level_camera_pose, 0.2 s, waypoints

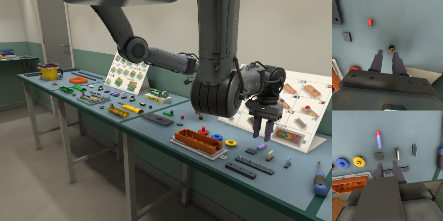R 337 364 759, 0 100 0, 71 0 -70, 30. L 172 395 1104, 0 100 -1, 75 0 66, 30. Base. Camera 1245, 0 34 94, 100 0 0
R584591440500600500571500430030 L543599526500600499575500566030 B500500500

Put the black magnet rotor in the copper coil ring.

L544601529500600501571500571030
